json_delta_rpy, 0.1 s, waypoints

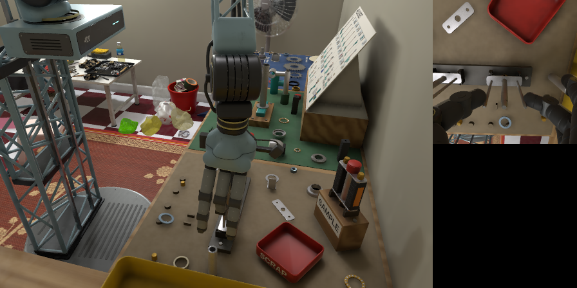R 597 -370 872, -2 0 -100, -16 -99 0, 55, tips 0 -40 167, 30 95 176, 0 38 168, -30 95 177. Base. Camera 634 -916 1359, -10 84 -54, 99 12 0

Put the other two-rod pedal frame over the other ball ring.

{"arm": {"position": {"x": -0.3, "y": -0.2, "z": -7.1}, "rotation": {"roll": 0.0, "pitch": -0.1, "yaw": -0.1}, "grip": 0.26, "thumb": {"thumb_x": 0.0, "thumb_y": 9.0, "thumb_z": -2.5}, "index": {"index_x": 0.0, "index_y": -0.4, "index_z": 0.2}, "middle": {"middle_x": 0.0, "middle_y": -12.1, "middle_z": -2.8}, "ring": {"ring_x": 0.0, "ring_y": -0.4, "ring_z": 0.2}}}
